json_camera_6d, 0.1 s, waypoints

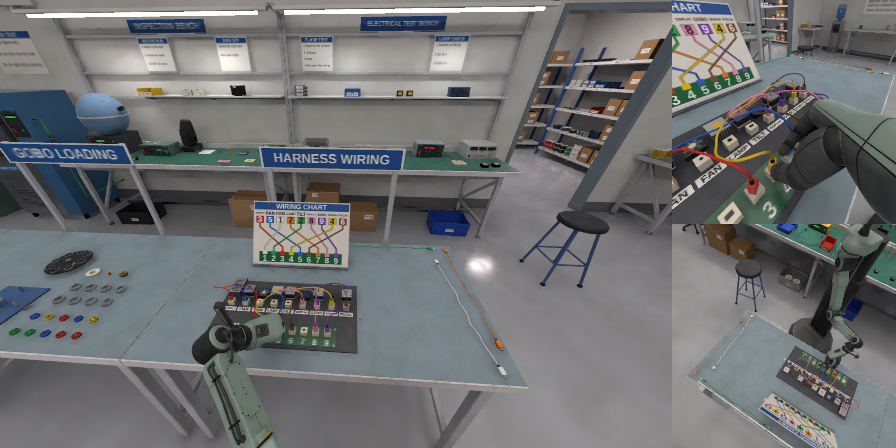R -231 351 817, -19 43 88, 94 -18 29, 6, tips 20 39 149, 21 74 150, 8 53 89, -13 49 80. Base. Head 22 32. Camera 1595, 0 -85 -53
{"arm": {"position": [-0.231, 0.351, 0.817], "rotation": [-0.280, -0.885, 0.372, 0.941, -0.176, 0.291], "gripper": 0.006, "thumb": [0.020, 0.039, 0.149], "index": [0.021, 0.074, 0.150], "middle": [0.008, 0.053, 0.089], "ring": [-0.013, 0.049, 0.080]}, "base": [0.000, 0.000, 0.000], "head": [0.387, 0.562]}

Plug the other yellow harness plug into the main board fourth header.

{"arm": {"position": [-0.221, 0.320, 0.774], "rotation": [-0.277, -0.884, 0.377, 0.942, -0.171, 0.290], "gripper": 0.005, "thumb": [0.020, 0.039, 0.149], "index": [0.021, 0.074, 0.150], "middle": [0.007, 0.053, 0.089], "ring": [-0.013, 0.049, 0.080]}, "base": [0.000, 0.000, 0.000], "head": [0.373, 0.566]}
